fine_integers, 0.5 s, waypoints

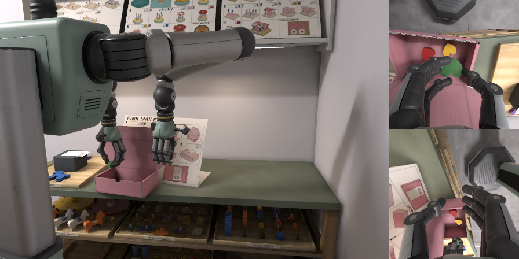R 398 -162 165, 7 3 -100, -100 2 -7, 30, tips 0 -25 145, 23 23 147, 0 23 147, -23 23 147. L 416 101 124, 1 0 -100, -9 100 0, 37, tips 0 23 145, 23 -14 144, 0 -31 147, -23 -9 142. Base. Camera -588 -682 508, 90 37 -21, 38 -93 -2
39848,-16192,16539,-21518,21867,-356,2974,0,-2489,14491,2303,2348,14700,0,2254,14703,-2303,2305,14674,41557,10093,12352,-1347,31296,26,3660,0,2303,14483,2303,-1394,14435,0,-3128,14735,-2303,-906,14240,0,0,0

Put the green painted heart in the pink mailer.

39856,-16094,16554,-21495,21912,-362,2992,0,-2531,14558,2303,2391,14689,0,2264,14697,-2303,2264,14668,44791,7484,6783,-4518,30314,-100,2183,0,275,13759,2303,-1010,14317,0,-140,13733,-2303,-920,14236,3,13,-2
